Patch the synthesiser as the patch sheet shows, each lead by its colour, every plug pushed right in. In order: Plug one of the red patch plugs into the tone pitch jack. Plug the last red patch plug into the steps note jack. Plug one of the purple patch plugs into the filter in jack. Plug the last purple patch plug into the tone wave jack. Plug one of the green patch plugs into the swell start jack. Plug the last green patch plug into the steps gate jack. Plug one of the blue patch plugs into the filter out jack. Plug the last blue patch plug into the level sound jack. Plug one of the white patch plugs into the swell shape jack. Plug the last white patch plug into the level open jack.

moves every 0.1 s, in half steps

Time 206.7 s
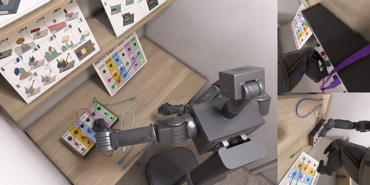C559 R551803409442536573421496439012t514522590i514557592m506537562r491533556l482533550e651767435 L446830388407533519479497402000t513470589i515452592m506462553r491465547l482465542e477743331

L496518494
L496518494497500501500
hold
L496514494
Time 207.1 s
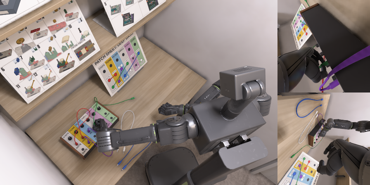C559 R551803409442536573421496439012t514522590i514557592m506537562r491533556l482533550e651767435 L446831387407532519479497402000t511470589i515452592m506462553r491465547l482465542e477744332

hold
hold
L496510494t503490495i502512493
L498508495t500501500i500501500
L497504497i499500500
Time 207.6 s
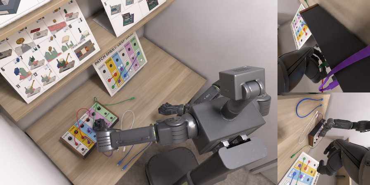C559 R551804409442536573421496439012t514522590i514557592m506537562r491533556l482533550e651767435 L446831387407533519479497402002t510470589i517450593m506462553r491465547l482465542e477744332

L498498499t501502500i498499499
L500490500t500502500i499499499
L504486502t500503500i500498499
Lt501508501i499492499m500501503r500500501l500501503
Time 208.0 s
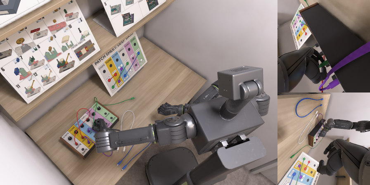C559 R550803409442536573421497439012t514522590i514557592m506537562r491533556l482533550e651767435 L446830388407533519479496402006t511473589i515448592m506462553r491465547l482465543e477743331

L508492501t502507501i499492499m500500505r500501505
L512494498t503504501i500495499m500500505l501502505
L514492497i500499500m500500505r500501503l500501502
L522488494i500502500m500500504r500500502l500500501
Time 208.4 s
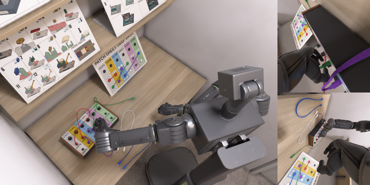C559 R550803409442536573421497439012t514522590i514557592m506537562r491533556l482533550e651767435 L447829388407533519479496402014t513478590i514442591m506463559r491466552l482467547e477742331

L532482492m500501504r500500502l500500501
L541462489i500501500
L546442489r500500502
L550418489l501500501
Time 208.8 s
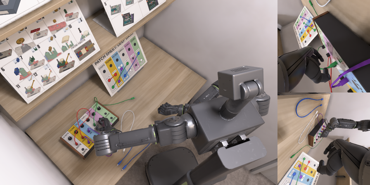C559 R551803409442536573421497439012t514522590i514557592m506537562r491533556l482533550e651767435 L454823386407533519479496402012t514478590i514443591m506464562r491466554l482467548e477739327

L550404489t501500500l501500501
L544410488r500500501l500500501
L534428491l500500501
L521454496l500500501
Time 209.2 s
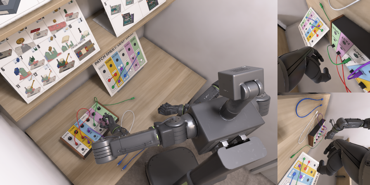C559 R551803409442536573421497439012t514522590i514557592m506537562r491533556l482533550e651767435 L460810385407533519479496402012t515478590i514443591m506464562r491466555l482467549e477730318

hold
hold
hold
hold
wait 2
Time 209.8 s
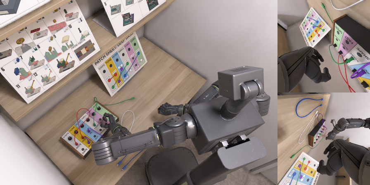C559 R550803409442536573421497439012t514522590i514557592m506537562r491533556l482533550e651767435 L461808385407533519479496402012t515478590i514443591m506464562r491466555l482467550e478729316

L508500506499496493500
L516500518498492484500
L528502536496486468500
L539502551494482454500
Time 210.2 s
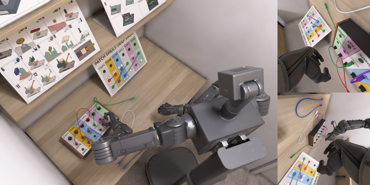C559 R551803409442536573421497439012t514522590i514557592m506537562r491533556l482533550e651767435 L463809388411543513484497401012t515478590i514443591m506464562r491466555l482467550e477729317

L550502565493478440500
L559502575494474432500
L564502580497472427500
L563504581499472426500
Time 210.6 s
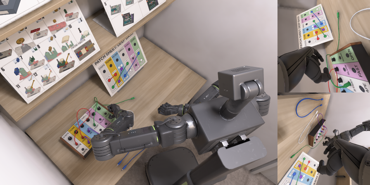C559 R551803409442536573421497439012t514522590i514557592m506537562r491533556l482533550e651767435 L473811400432573500497497400012t515478590i514443591m506464562r491466555l482467550e476730322

L563504581502472425500
L561504581506472424500
L562506579509472423500e494508554
L562508579513472425500e496508555
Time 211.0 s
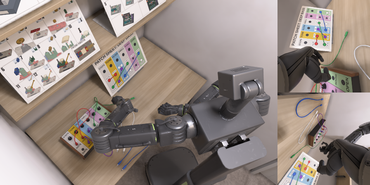C559 R551804409442536573421497439012t514522590i514557592m506537562r491533556l482533550e651767435 L484813413469595494513498401012t515478590i514443591m506464562r491466555l482467550e475733331

L562516579514472426500
L562528579516472426500
L560544578520472428500
L557560575521474431500
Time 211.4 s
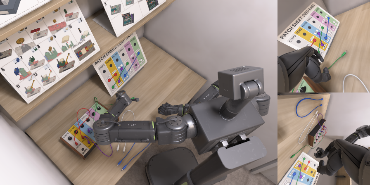C559 R551803409442536573421497439012t514522590i514557592m506537562r491533556l482533550e651767435 L495818427510599502528499404012t515478590i514443591m506464562r491466555l482467550e475736340

L548572566522478440500
L537580557520482448500
L521582542517488461500
L509578530512492472500
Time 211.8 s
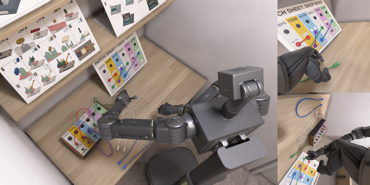C559 R551804409442536573421497439012t514522590i514557592m506537562r491533556l482533550e651767435 L501829436536592513536499407012t515478590i514443591m506464562r491466555l482467550e478746349

L501564518509496484500
L498546510506498492500
L498528504
hold
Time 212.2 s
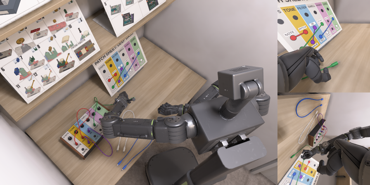C559 R551804409442536573421497439012t514522590i514557592m506537562r491533556l482533550e651767435 L501838439543589517538500407012t515478590i514443591m506464562r491466555l482467550e481752353

hold
L503500499
L503498499500500500500
hold
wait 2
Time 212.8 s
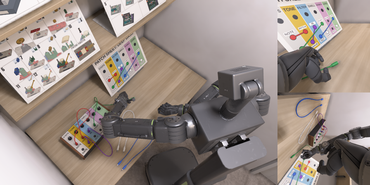C559 R551804409442536573421497439012t514522590i514557592m506537562r491533556l482533550e651767435 L501839439543589517538500407012t515478590i514443591m506464562r491466555l482467550e481753353

L509506504500498500500
L517514512500496500500
L528528521500494500500
L536536528500490500500
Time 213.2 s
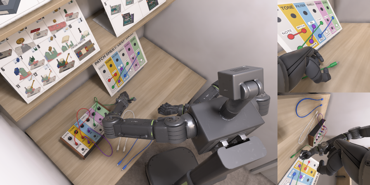C559 R551803409442536573421497439012t514522590i514557592m506537562r491533556l482533550e651767435 L503841441543588518539500408012t515478590i514443591m506464562r491466555l482467550e483756354

L531540524
L523540517502492501500
L514532508
L507524503
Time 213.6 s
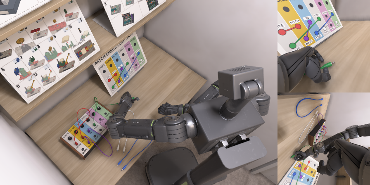C559 R551804409442536573421497439012t514522590i514557592m506537562r491533556l482533550e651767435 L507848444542588520543500410012t515478590i514443591m506464562r491466555l482467550e488764356

hold
L503504499500500500500
hold
L503500499
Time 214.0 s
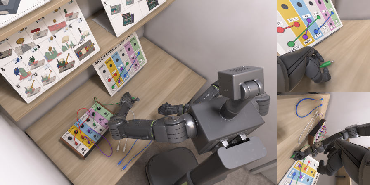C559 R551803409442536573421497439012t514522590i514557592m506537562r491533556l482533550e651767435 L507849445542588520543500410012t515478590i514443591m506464562r491466555l482467550e489765356

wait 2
Lt500495501i501504501
hold
Lt500496500i501504500
Lt499497500i500505500
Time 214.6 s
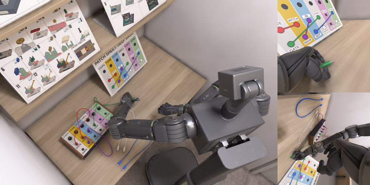C559 R551803409442536573421497439012t514522590i514557592m506537562r491533556l482533550e651767435 L507849445542588520543500410007t515475591i515447592m506464562r491466555l482467550e489765356

Li500505500
Li500505500
Lt499498500i500505500
Lt500498498i501503498
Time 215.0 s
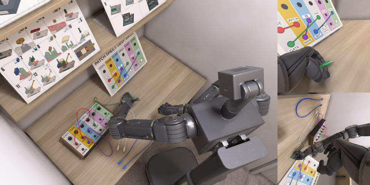C559 R551803409442536573421497439012t514522590i514557592m506537562r491533556l482533550e651767435 L507849445542588520543500410003t515473591i515452592m506464562r491466555l482467550e489765357

Lt501490494i502510493m500500498r500500498l501500499
Lt502483490i504516488m500500497l501500498
Lr500500498
Lt501487494i502512494m500500497r500500498l501500498
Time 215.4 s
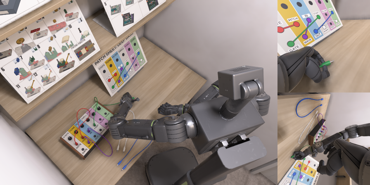C559 R551804409442536573421497439012t514522590i514557592m506537562r491533556l482533550e651767435 L507849445542588520543500410001t515472589i516453590m506464560r491466554l482467548e489765357

L502498496t500492497i501508497m500500497r500500498l500500498
Lr500500498
Lm500500497r500500498l500500498
Lt501489495i502510494r500500498
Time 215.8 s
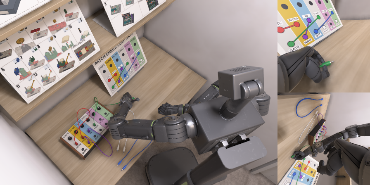C559 R551803409442536573421497439012t514522590i514557592m506537562r491533556l482533550e651767435 L507849445542588520543500410001t515472590i515453591m506464557r491466551l482467546e489765356

Lt502487494i503512493m500500497r500500498l500499498
L503500499t502485492i503514491r500500498
Lt502487493i502513492r500499498l500499498
L503498499t502485492i503514491m500499499r500499498
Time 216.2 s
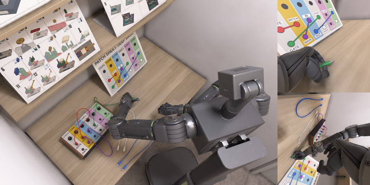C559 R551803409442536573421497439012t514522590i514557592m506537562r491533556l482533550e651767435 L507849445542588520543500410001t515472590i516453591m506464554r492466549l482466544e489765356

L503494499t502483490i503516489l500499499
L503482499m500499499r500499499
L503468499t501488494i502512493m500499499r500499499l500499499
L503448499t501492496i501508495
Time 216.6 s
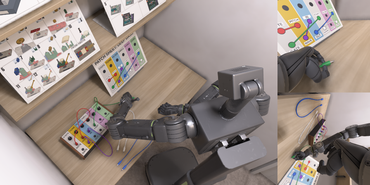C559 R550804409442536573421497439012t514522590i514557592m506537562r491533556l482533550e651767435 L507847445542588520543500410001t515472590i516453591m506462553r492465547l482465543e488764356

L503430499r500499499e471454492
L502418490501502503500t501491496i501509495e466446483
L506414476501504503500t501488494i502511493
L509416454503508508500t502486493i503512492
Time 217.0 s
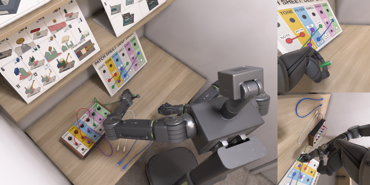C559 R551804409442536573421497439012t514522590i514557592m506537562r491533556l482533550e651767435 L507837444541589520543501410002t515472590i516453591m506462552r492464547l482465542e483756352

L515420430506514511500t502484492i503514491l500500501
L517428409508518517500t503483490i503516489
L519432395509520519500t503481489i504517488
L519436389509520519500
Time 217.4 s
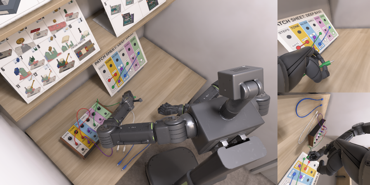C559 R550803409442536573421497439012t514522590i514557592m506537562r491533556l482533550e651767435 L508823431535591521535508407002t515472590i516453591m506462552r492464547l481465543e478748339

L520436387509522519500
L514442386508522521500i504517487
L506448385507522525500
L489460384504520530500
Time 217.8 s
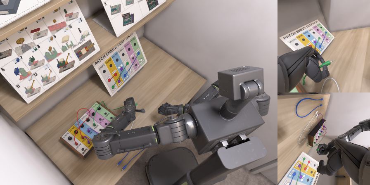C559 R551803409442536573421497439012t514522590i514557592m506537562r491533556l482533550e651767435 L510814415527594522525515404001t515471590i516453591m506462552r492464547l481465543e476735324

L474470382501518538500
L461478383499516543500
L452484384498516545500e519408445
L445486385497516547500
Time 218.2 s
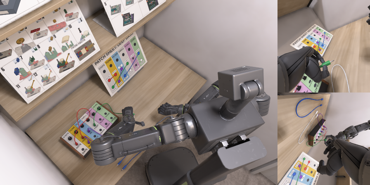C559 R551804409442536573421497439012t514522590i514557592m506537562r491533556l482533550e651767435 L504809394506598521510521403001t515471590i516453591m506462552r492464547l481465543e478719314

L438488386498516549500
L434490389498514551500
L429490391499514552500
L426490394501514553500
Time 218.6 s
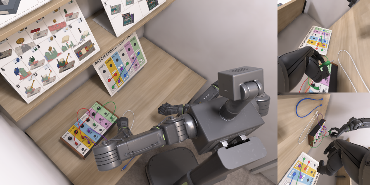C559 R551803409442536573421497439012t514522590i514557592m506537562r491533556l482533550e651767435 L494808378483596521497521402001t515471590i516453591m506462552r492464547l481465543e483707306

L423490400501514555500
L418492408501514555500
L408492419500514556500
L400494433501516559500
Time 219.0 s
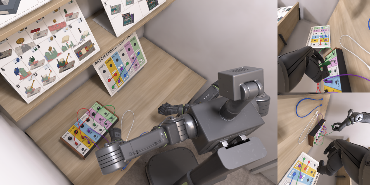C559 R551803409442536573421497439012t514522590i514557592m506537562r491533556l482533550e651767435 L477806361453585525482518403001t515471590i516453591m506462552r492464547l481465543e486702303

L391494445500516561500
L388496452501518564500
L384496457501520564500
L387500460504520561500
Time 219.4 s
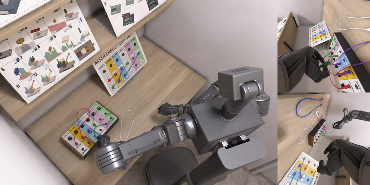C559 R551803409442536573421497439012t514522590i514557592m506537562r491533556l482533550e651767435 L460805353433567530468511406001t515471590i516453591m506462552r492464547l481465543e485704304

L391504464506518557500
L406518475506516546500
L421534486505512535500
L441548501
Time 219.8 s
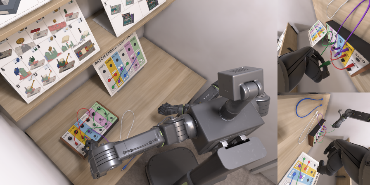C559 R551803409442536573421497439012t514522590i514557592m506537562r491533556l482533550e651767435 L441806348419542541455502411001t515471590i516453591m506462552r492464547l481465543e481714307

L455558509502502512500
L468554513
L480546511
L490530509
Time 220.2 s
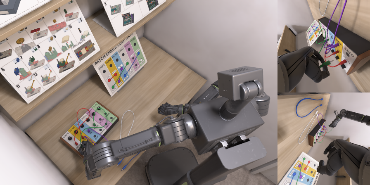C559 R550804409442536573421497439012t514522590i514557592m506537562r491533556l482533550e651767435 L434815349418538543453500412001t515471590i516453591m506462552r492464547l481465543e479725312

L497516503
L500506500t502485491i503515491
Lt502489494i502510494m500500499l500500499
Lt501492496i501508496
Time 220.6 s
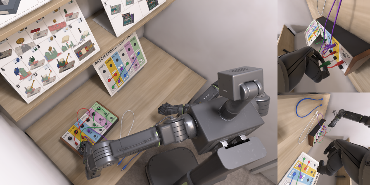C559 R551803409442536573421497439012t514522590i514557592m506537562r491533556l482533550e651767435 L433817350418538543454500411001t515471590i516453591m506462552r492464547l481465543e478728313

hold
Lt501492496m500500501l501500500
hold
L503500499
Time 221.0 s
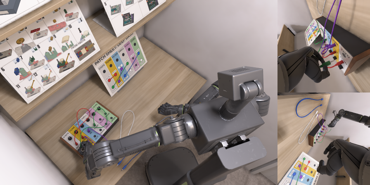C559 R551804409442536573421497439012t514522590i514557592m506537562r491533556l482533550e651767435 L433818350418538542454500411002t515472590i515453592m506462553r492464547l482465542e478728313

L502506501501500498500
L502516501502500496500
L500526500502500494500
L500532500
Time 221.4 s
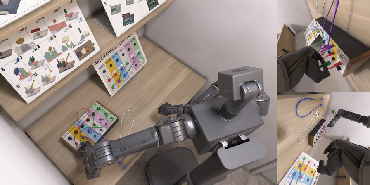C559 R551804409442536573421497439012t514522590i514557592m506537562r491533556l482533550e651767435 L433821350419539543454502411002t515472590i515453592m506462553r492464547l482465542e478730314

L500530500
L503522499501498498500
hold
L503504497
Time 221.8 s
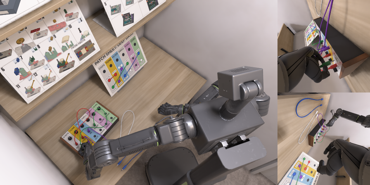C559 R550804409442536573421497439012t514522590i514557592m506537562r491533556l482533550e651767435 L433824350419540543455503411002t515472590i515453592m506462553r492464547l482465542e478735316

hold
hold
hold
L502500501502500501500
L501504503504500500500
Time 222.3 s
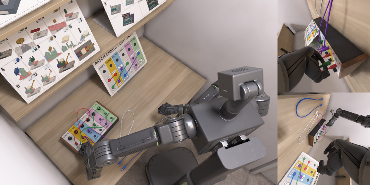C559 R551804409442536573421497439012t514522590i514557592m506537562r491533556l482533550e651767435 L433825350419540543455503411002t515472590i515453592m506462553r492464547l482465542e478735317

L501508503
L502510501
L502508501
L503508499
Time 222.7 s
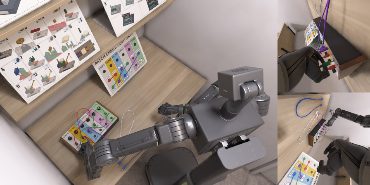C559 R551803409442536573421497439012t514522590i514557592m506537562r491533556l482533550e651767435 L432826351419539543455505411002t515472590i515453592m506462553r492464547l482465542e478737318

L503506499t502491495i502509494
Lt502489495i502511493
Lt503486493i503513491
Lt503484492i503514491
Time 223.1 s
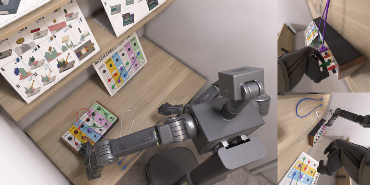C559 R551804409442536573421497439012t514522590i514557592m506537562r491533556l482533550e651767435 L433827351419539543455505411002t514472590i516453591m506462553r492464547l482465542e478738318

Lt504483491i503516489
Lt505481489i504517487
Li504517488
hold
